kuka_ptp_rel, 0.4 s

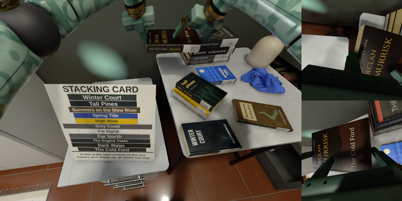R joints 111 15 -77 53 112 -83 48, 758 -64 949, 39 38 -84, 29 -91 -28, 110. L joints 116 11 -88 43 121 -97 70, 747 115 928, 26 -14 -95, 12 -98 18, 0. Torso joints 165. Base. Head 9 52. Camera 226 11 1188, 61 9 -78, 15 -99 0

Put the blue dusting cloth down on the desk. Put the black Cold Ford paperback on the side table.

R: PTP_REL {A1 -0.02, A2 -0.01, A3 0.02, A4 -0.07, A5 0.03, A6 -0.01, A7 -0.08}
R: GRIP(107.5)
L: PTP_REL {A1 -0.01, A2 -0.08, A3 0.00, A4 -0.13, A5 -0.01, A6 0.00, A7 -0.05}
SET_base({forward -4.7, left 16.7, turn_left -0.37})
